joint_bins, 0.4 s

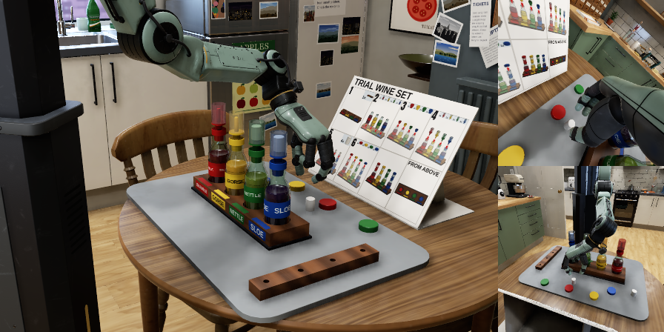R joints 32 23 56 -37 -82 98, 472 -385 105, 0 0 -100, -54 -84 0, 36, tips 19 28 149, 31 84 150, 8 84 150, -13 48 80. Torso joints 833. Base. Camera -754 -533 576, 91 22 -35, 23 -97 0

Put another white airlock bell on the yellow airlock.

131 132 109 128 138 138 81 128 128 128 128 128 128 128 128 128 128 128 128 128 128 128 128
